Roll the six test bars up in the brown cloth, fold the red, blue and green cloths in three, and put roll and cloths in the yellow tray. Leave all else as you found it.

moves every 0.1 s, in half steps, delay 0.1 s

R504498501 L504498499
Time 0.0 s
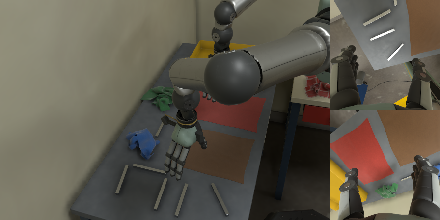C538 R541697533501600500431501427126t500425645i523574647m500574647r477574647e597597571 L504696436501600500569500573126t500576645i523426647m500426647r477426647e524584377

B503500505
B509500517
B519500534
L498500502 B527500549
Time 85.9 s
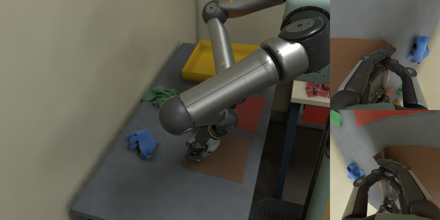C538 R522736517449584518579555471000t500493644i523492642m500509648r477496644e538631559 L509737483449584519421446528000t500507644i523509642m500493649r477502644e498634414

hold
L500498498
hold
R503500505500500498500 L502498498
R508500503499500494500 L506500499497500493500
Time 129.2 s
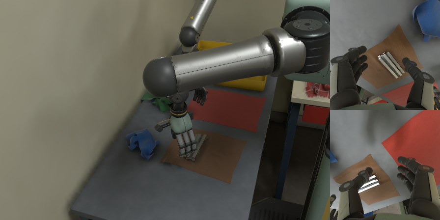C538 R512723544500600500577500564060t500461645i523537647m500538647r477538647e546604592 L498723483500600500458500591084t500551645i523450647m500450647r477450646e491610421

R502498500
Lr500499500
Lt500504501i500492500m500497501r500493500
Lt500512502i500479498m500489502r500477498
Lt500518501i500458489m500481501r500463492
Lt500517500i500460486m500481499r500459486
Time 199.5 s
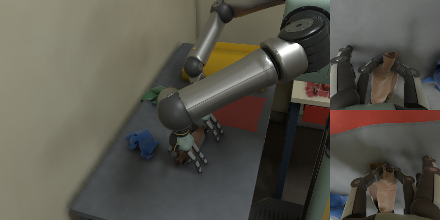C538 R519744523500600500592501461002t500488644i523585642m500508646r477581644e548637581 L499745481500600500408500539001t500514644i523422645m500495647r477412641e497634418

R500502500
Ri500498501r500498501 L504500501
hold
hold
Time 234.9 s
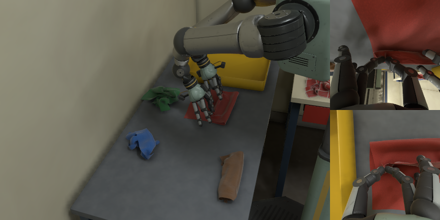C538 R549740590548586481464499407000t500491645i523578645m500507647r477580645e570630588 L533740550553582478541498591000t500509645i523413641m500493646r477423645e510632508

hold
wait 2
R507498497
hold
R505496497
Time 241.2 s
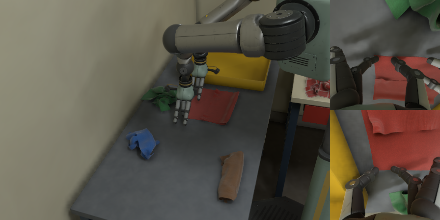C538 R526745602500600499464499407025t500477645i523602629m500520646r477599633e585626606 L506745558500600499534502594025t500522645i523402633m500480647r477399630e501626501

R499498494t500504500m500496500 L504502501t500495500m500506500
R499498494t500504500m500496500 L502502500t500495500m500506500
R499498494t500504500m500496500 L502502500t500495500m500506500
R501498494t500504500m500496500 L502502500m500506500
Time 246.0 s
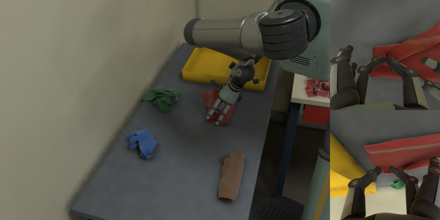C538 R556734588458590514463497407027t500477644i523602630m500522647r477600631e633627626 L538736549458590513535503594000t500511645i523422645m500495647r477423645e515627515

R476464520495500483500t500496500i500501499 L463480512497498483500
R474464520495500483500r500501499 L461480514495500483500
R473468518495498483500m500499500 L461484514495500483500
R466476519495498483500i500502498m500499500 L459488515495500481500
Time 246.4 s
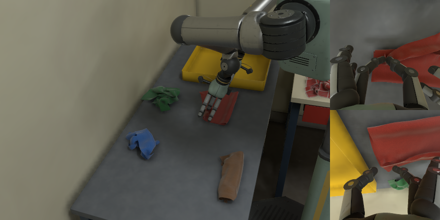C538 R551727593469595510463497407034t500474644i523601631m500525647r477602629e625621626 L530733552470595509534502594000t500511645i523422645m500495647r477423645e505621508

R459486517495500483500 L459494513495500481500
R455494515495500483500t500501501 L459500515495500483500
R453496514495500483500m500499500e428486482 L459506513494500485500
R455496515495500483500e429490478 L461510514494500485500
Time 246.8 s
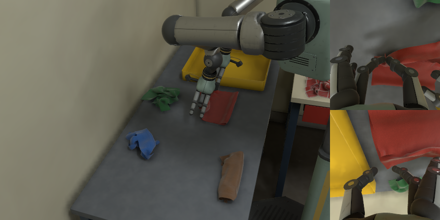C538 R542726597482598505462498407033t500474645i523601631m500524647r477602629e612619624 L521733555482598504534502594000t500511645i523422645m500495647r477423645e500619502

R455498515495500483500t500501500e433494475 L463514514494500485500
R457506513495500483500 L464518510496500487500
R459512513494498485500 L466522510496500489500
R464520510496498489500 L468526511496500489500
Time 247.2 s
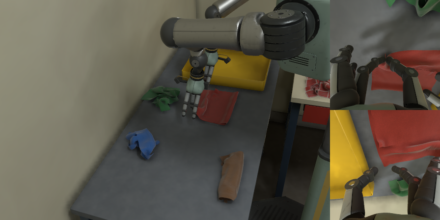C538 R531728600495600500463498407031t500475645i523601631m500524647r477602629e598618618 L512738559493600500535503594000t500511645i523422645m500495647r477423645e500621501

R468526509497498491500 L472528509498500489500
R476524508499498494500 L481524507497500491500
R485518506 L487516504
R494508501500500498500 L496506501500500498500
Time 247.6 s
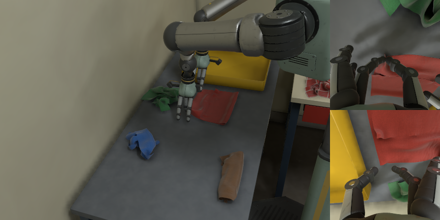C538 R527733602499600499463499407031t500475645i523601631m500524647r477602629e591622612 L508743561499600498535502594000t500511645i523422645m500495647r477423645e502625503

L500502498
hold
hold
hold
R500506498
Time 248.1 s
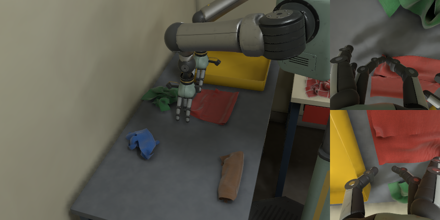C538 R527733602500600499464499407031t500475645i523601631m500524647r477602629e590622611 L508743561499600498535502594000t500511645i523422645m500495647r477423645e502625503

R501516496
R501526494498498502500
R499530494
R497532491498498502500
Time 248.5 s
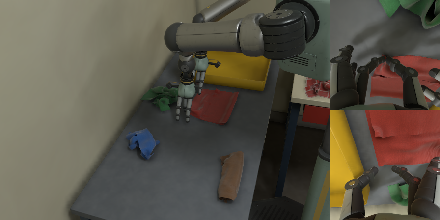C538 R526737602499600498464498407031t500475645i523601631m500524647r477602629e589625610 L508743561499600498535502594000t500511645i523422645m500495647r477423645e502625503

R497532491
R497526493
R499518496500498502500
R501508496
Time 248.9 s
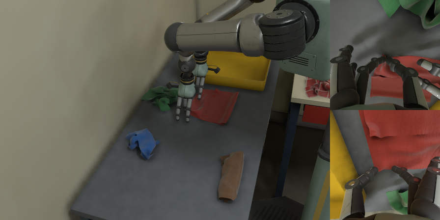C538 R525744600499600497465496406031t500475645i523601631m500524647r477602629e588629607 L508743561499600498535502594000t500511645i523422645m500495647r477423645e502625503

hold
L500498498
hold
Rt500501500i500502498m500498500
R501502496t500505500m500494500
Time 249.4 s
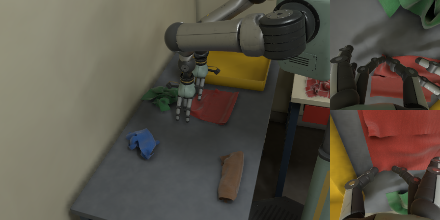C538 R525744600498600497466496406030t500475645i523601631m500523647r477602629e588629607 L508743561499600498535502594000t500511645i523422645m500495647r477423645e502625503

R501502494
R501502492m500494500
R499502492t500504501m500494500
R499502492t500504501m500494500
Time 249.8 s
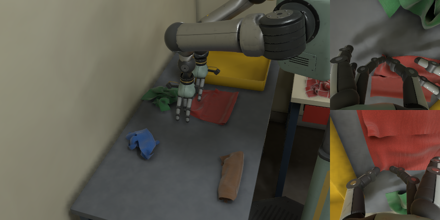C538 R525744600498600497466497406019t500480644i523601631m500516647r477602629e587629607 L508743561499600498535502594000t500511645i523422645m500495647r477423645e502625503

R501502492m500494500
R502502490t500505500m500494500
Rt500505500m500494500
R499502492t500505500m500494500
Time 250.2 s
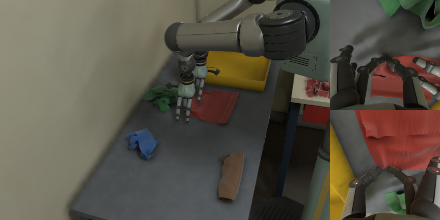C538 R525744599498600497466497406006t500486645i523601631m500509647r477602629e587629607 L508743561499600498535502594000t500511645i523422645m500495647r477423645e502625503

R499502492t500504500m500494499
R501502492t500504500m500494499
R501500492t500504501m500494500
R501500492
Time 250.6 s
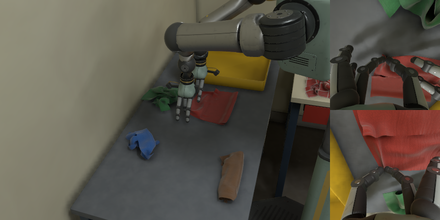C538 R524744598498600497466496406000t500488645i523601631m500505647r477602629e587630606 L508743561499600498535502594000t500511645i523422645m500495647r477423645e502625503

R501502492t500510496i500501499m500483492r500499502
R501504492t500522488i500498502m500468478r500497503
R499504492t500531481i500495504m500457465r500494505
Rt500530482i500493505m500458466r500494505
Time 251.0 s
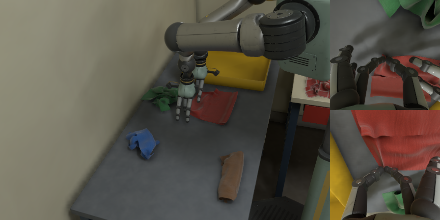C538 R524744597498600497466496406000t500489645i523598633m500504648r477600631e586630606 L508743561499600498535502594000t500511645i523422645m500495647r477423645e502625503

Ri500493505r500494505
R503502496i500493505r500494505
Ri500493504r500493505
Ri500493504r500493504
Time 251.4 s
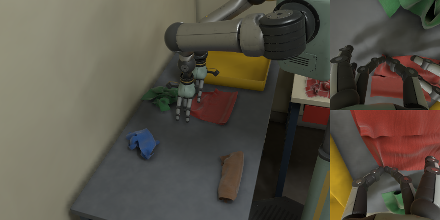C538 R524744597498600497466496406000t500489645i523590639m500504648r477593637e586630606 L508743561499600498535502594000t500511645i523422645m500495647r477423645e502625503

R505498495i500494504r500493504 L502496498
R505494495i500493504r500493504 L505494497
R507490495502500500500i500495503r500493504 L505492497500500502500
R509484495504502503500i500498501r500493504 L507490495501500504500
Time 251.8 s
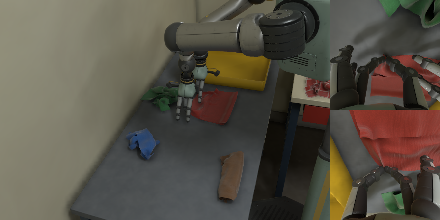C538 R525744596498600497466497406000t500489645i523582644m500504648r477584642e587629607 L508742561499600498535502594000t500511645i523422645m500495647r477423645e502624503

R509482495504502503500i500499500 L509488495
R509482495504500503500r500497501 L507490495502500502500
R507486495i500499500 L507492495
R505490497502500500500i500498501r500498500 L505494497500500502500
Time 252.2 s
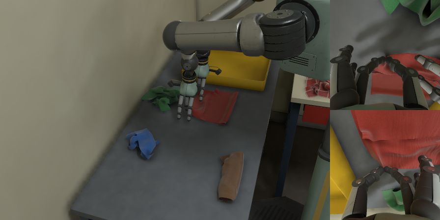C538 R526740596496600499465498406000t500489645i523580644m500504648r477579645e590627610 L510740560497600499535502594000t500511645i523422645m500495647r477423645e501623502

Ri500497501
R502496498
hold
hold
R507494495502500502500 L507492495502500502500
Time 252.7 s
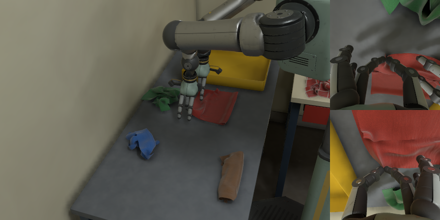C538 R526740596496600500465499406000t500489645i523577645m500504648r477578645e590627610 L510740560496600499535502594000t500511645i523422645m500495647r477423645e501623502

R515490492501500504500 L515488492503500505500
R524484490501502506500 L524482488503502507500
R529480487503502509500e529486523 L531480485503502509500
R531480487504502511500 L533480485504502511500
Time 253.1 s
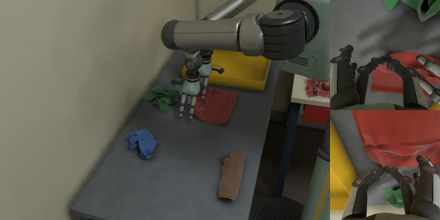C538 R530737594493600501465498407000t500489645i523577645m500504648r477578645e596625614 L513738558492600501536502593000t500511645i523422645m500495647r477423645e500621501

R533482485504502511500 L533484485504502511500
R535488484504502513500 L535488484504502513500
R535490486506502515500 L537490484506500515500
R537494486506500515500 L537492484506500515500
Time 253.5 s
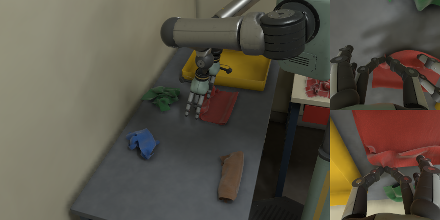C538 R536734592484599505464498407000t500489645i523577645m500504648r477578645e605624620 L520735556483599504536502593000t500511645i523422645m500495647r477423645e500620502

R537496484506500515500 L538496482505502517500
R535500484505502517500 L538500482505502517500
R535502484505502517500 L538504482505502517500e531510532
R537506484505502517500 L538508482505500517500
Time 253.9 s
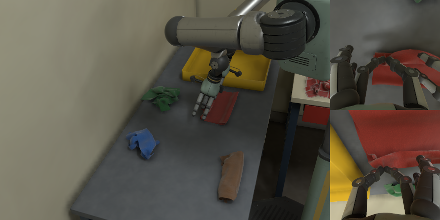C538 R544734589472596509463498407000t500489645i523577645m500504648r477578645e616626623 L528734552472595508537503593000t500511645i523422645m500495647r477423645e505621508

R535508486505502517500 L538510482505500517500
R535510486505502517500e544512505 L537510484505502517500
R533512485506500515500 L535512484506502515500
R533514485506500513500 L533514483504502513500
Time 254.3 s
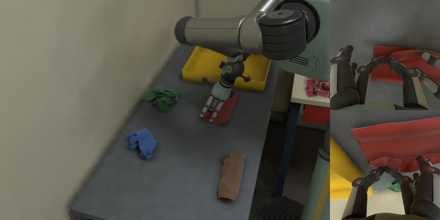C538 R551736586461591513462497408000t500490645i523577645m500504648r477578645e626628625 L536736550460591513538504593000t500511645i523422645m500495647r477423645e514626514

R533514485506502513500t500526484m500460468 L531514485504500513500
R526510488504502511500m500460468 L526510488502500511500
R518506491 L520506491503500507500
R509502493 L511504494
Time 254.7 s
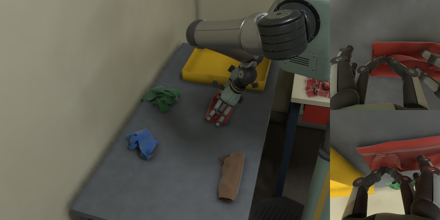C538 R557739584454587516462497408000t500493644i523577645m500503647r477578645e632631624 L542739547453587515538505593000t500511645i523422645m500495647r477423645e522631518

R503500496500500502500
Rt500525485m500462469
Rt500520488i500494502m500469476r500495502
Rt500514492i500493503m500477484r500493503
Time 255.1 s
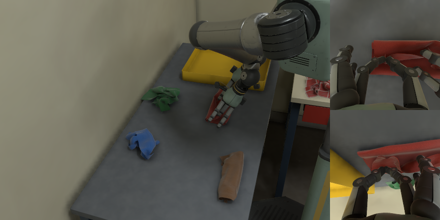C538 R557739584453587516461496408000t500493644i523577645m500503647r477578645e633631624 L542740547452587516538504593000t500511645i523422645m500495647r477423645e522632518

Rt500507496i500493503m500486491r500493503
Rt500500499i500493502m500495497r500493502
R503498496502500502500t500498500i500503499m500498499r500502499 L503498496500500502500
R507498497i500512495r500511496 L503498494
